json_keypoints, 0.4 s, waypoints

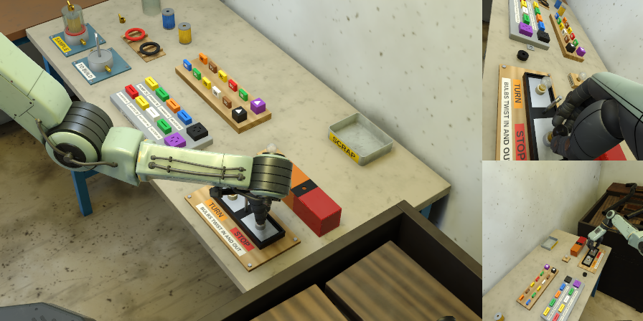R 544 -349 68, 0 -1 -100, 65 76 -1, 13, tips 18 40 148, 31 71 149, 7 73 150, -14 52 67. Base. Camera -86 -1099 1182, 44 56 -70, 79 -61 0
{"arm": {"points": [544.2, -348.4, 187.9, 533.4, -361.9, 68.0, 555.2, -336.7, 67.8], "thumb": [18.1, 39.6, 148.1], "index": [30.7, 70.8, 149.2], "middle": [7.1, 73.2, 149.9], "ring": [-13.5, 52.3, 66.9]}, "base": [0.0, 0.0, 0.000]}

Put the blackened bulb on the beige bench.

{"arm": {"points": [544.4, -349.5, 217.9, 537.6, -357.0, 97.9, 551.0, -341.7, 97.9], "thumb": [19.1, 56.1, 142.6], "index": [29.7, 64.4, 146.8], "middle": [7.9, 63.8, 146.0], "ring": [-13.5, 52.3, 66.8]}, "base": [-0.2, 0.0, 0.000]}
